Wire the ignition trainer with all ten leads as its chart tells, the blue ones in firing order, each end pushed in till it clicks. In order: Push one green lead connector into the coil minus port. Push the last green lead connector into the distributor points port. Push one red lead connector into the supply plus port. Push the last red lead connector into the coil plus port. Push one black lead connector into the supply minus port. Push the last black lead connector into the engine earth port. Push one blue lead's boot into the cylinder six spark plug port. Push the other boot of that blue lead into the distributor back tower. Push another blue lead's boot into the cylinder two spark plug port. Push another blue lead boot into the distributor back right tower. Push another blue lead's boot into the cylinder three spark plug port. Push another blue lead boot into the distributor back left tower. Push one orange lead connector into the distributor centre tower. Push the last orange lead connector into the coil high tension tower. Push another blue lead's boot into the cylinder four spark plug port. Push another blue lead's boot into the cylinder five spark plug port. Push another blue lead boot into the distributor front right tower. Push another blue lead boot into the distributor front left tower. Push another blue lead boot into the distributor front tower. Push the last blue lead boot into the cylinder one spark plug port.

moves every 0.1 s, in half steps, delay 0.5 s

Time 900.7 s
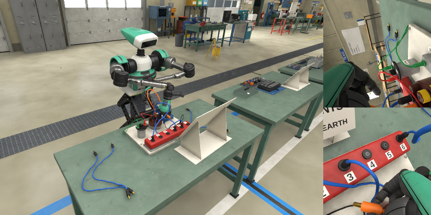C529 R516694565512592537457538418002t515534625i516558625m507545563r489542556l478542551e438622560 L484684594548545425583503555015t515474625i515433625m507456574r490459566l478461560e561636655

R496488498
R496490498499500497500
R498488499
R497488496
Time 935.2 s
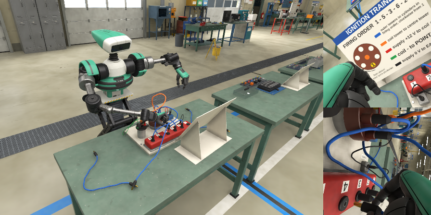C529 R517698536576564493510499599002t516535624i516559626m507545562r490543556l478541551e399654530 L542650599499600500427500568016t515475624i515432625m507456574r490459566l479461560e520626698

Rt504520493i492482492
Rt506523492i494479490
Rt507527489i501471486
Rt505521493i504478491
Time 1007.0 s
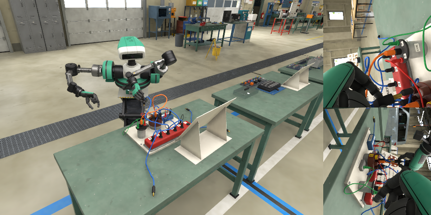C529 R382687577543564436587488548015t515526624i515569625m506543574r490540566l479539559e311649671 L475675582576564486518499598004t516468624i516442625m507455563r490457556l478458551e517607633

L516528490t501487496
L517522488499502497500
L517522488
L514518489
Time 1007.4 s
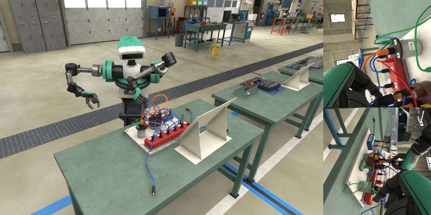C529 R382687577543564436587488548015t515526624i515569625m506543574r490540566l479539559e311649671 L478683580578561484520500598004t516468624i516442625m507455563r490457556l478458551e517611630

L511512492
L509508495
L507506494
hold
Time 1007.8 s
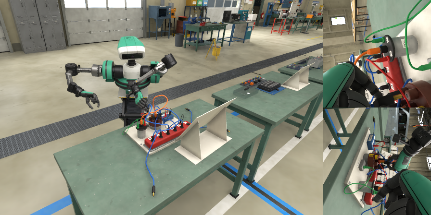C529 R382687577543564436587488548015t515526624i515569625m506543574r490540566l479539559e311649671 L482688577579559482522500597004t515468624i516442625m507455563r490457556l478458551e518612629

hold
L500500500
hold
hold
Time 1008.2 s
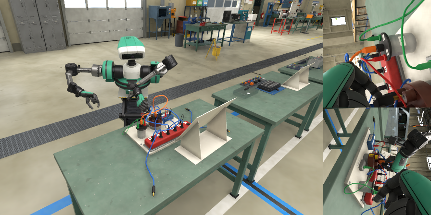C529 R382687577543564436587488548015t515526624i515569625m506543574r490540566l479539559e311649671 L484691576579559482522500597004t515468624i516442625m507455563r490457556l478458551e519614628

hold
L502498501
hold
L501500503
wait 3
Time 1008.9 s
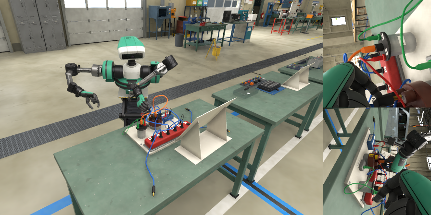C529 R382687577543564436587488548015t515526624i515569625m506543574r490540566l479539559e311649671 L485692575579559482522500597004t515468624i516442625m507455563r490457556l478458551e519614628

L508496497
L513496495
L510496498
L504498500
hold
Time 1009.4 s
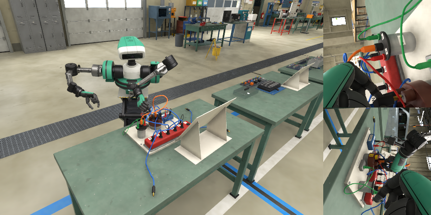C529 R382687577543564436587488548015t515526624i515569625m506543574r490540566l479539559e311649671 L485692575579559482522500597004t515468624i516442625m507455563r490457556l478458551e519614628

hold
L500502500
L500504500
L498504499503500499500
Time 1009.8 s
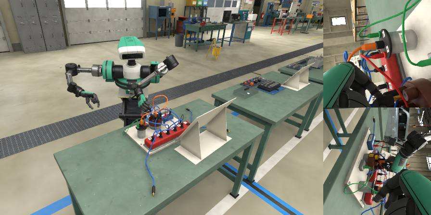C529 R382687577543564436587488548015t515526624i515569625m506543574r490540566l479539559e311649671 L487691575579559482522500597004t515468624i516442625m507455563r490457556l478458551e521614629

L498504499
L500506500
L502506501
L500506500
L500504500t503486496i502514495
L500504500
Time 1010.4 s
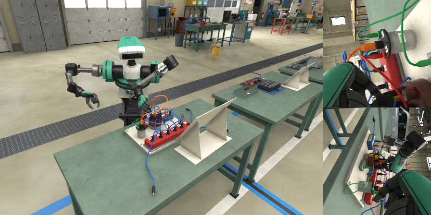C529 R382687577543564436587488548015t515526624i515569625m506543574r490540566l479539559e311649671 L486692575579559483522499597004t515468624i516442625m507455563r490457556l478458551e520614628

L500504500
L502504501
L504504502
L503504504
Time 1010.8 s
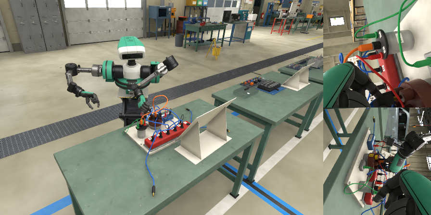C529 R382687577543564436587488548015t515526624i515569625m506543574r490540566l479539559e311649671 L486693575579559483522498597004t515468624i516442625m507455563r490457556l478458551e520615628

L501504503
L500506500
L500508500e494498499
L502510501
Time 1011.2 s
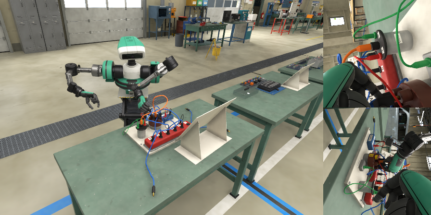C529 R382687577543564436587488548015t515526624i515569625m506543574r490540566l479539559e311649671 L486694575579559483522498597004t515468624i516442625m507455563r490457556l478458551e520615628

L501510503
L502508501
hold
hold
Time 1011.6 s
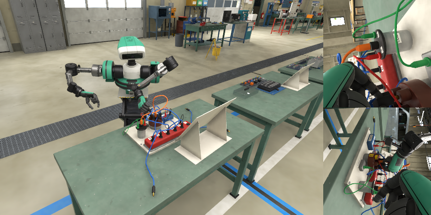C529 R382687577543564436587488548015t515526624i515569625m506543574r490540566l479539559e311649671 L487695575579559483522499597004t514468624i516442625m507455563r490457556l478458551e520615627

Lt505482493i503517493r500500501
Lt506471487i506528486m500500501l500501501
Lt507465483i507533482
L502506501502492501500t507465483i508534481
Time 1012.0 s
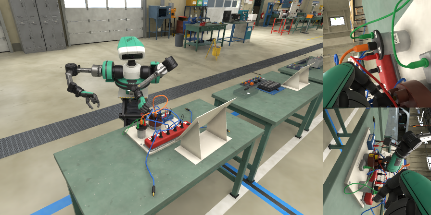C529 R382687577543564436587488548015t515526624i515569625m506543574r490540566l479539559e311649671 L487696575579559483522499597004t514468624i516442625m507455563r490457556l478458551e519616627

L503508499502486501500m500500499r500499499l501500499
L501510498500484500500
L500510500500484500500
L503512499503484499500
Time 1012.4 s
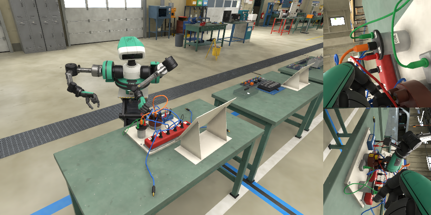C529 R382687577543564436587488548015t515526624i515569625m506543574r490540566l479539559e311649671 L487696575579559483522499597003t515467624i516443625m507455563r490458556l478458551e519616627

L504514500503482499500t506465483i508536479
L502514501502482501500
L502516501502484501500
L504518502504484502500
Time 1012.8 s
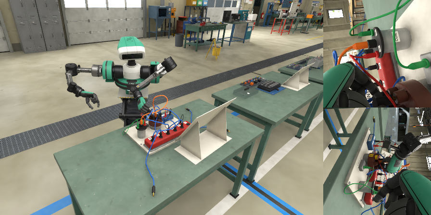C529 R382687577543564436587488548015t515526624i515569625m506543574r490540566l479539559e311649671 L487696575580559489515499599003t514466623i516442625m507455563r490457556l478459551e517617625

L504518502504484502500
L505520503504484500500
L505522503504484500500
L505524503
